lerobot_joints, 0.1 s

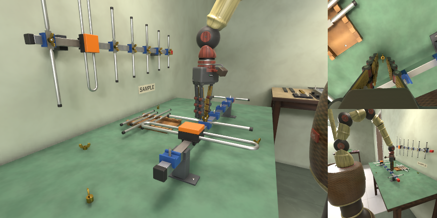R joints 1 18 44 90 0 27 35, 555 -5 51, 1 0 -100, -58 -82 0, 24. Torso joints 266. Base. Camera 427 668 246, 39 -88 -26, -92 -40 0
{"j1.pos": 0.7, "j2.pos": 18.4, "j3.pos": 43.9, "j4.pos": 89.7, "j5.pos": 0.0, "j6.pos": 27.3, "j7.pos": 34.6, "grip.pos": 18, "t1.pos": 266.0, "forward.pos": 0.0, "left.pos": 0.0, "turn_left.pos": 0.0}

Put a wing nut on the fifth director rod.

{"j1.pos": 0.8, "j2.pos": 19.0, "j3.pos": 44.3, "j4.pos": 89.5, "j5.pos": 0.0, "j6.pos": 26.6, "j7.pos": 34.5, "grip.pos": 18, "t1.pos": 266.0, "forward.pos": 0.2, "left.pos": 0.2, "turn_left.pos": 0.0}
